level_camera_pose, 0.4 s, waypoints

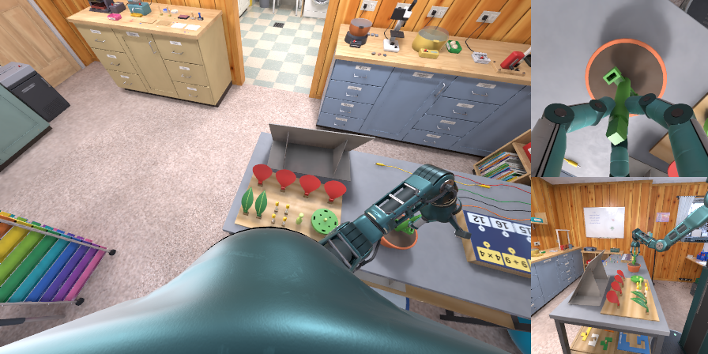R 505 633 221, 11 99 -3, -96 11 24, 12, tips 0 -14 152, 13 8 152, -12 7 152. Base. Camera 819, 0 85 53, 100 0 0
R626658305511599497404511524012t500500500i500500500m500500500 B500500500

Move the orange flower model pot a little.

R626658305511599496404511524026t500528482i465480470m534481470
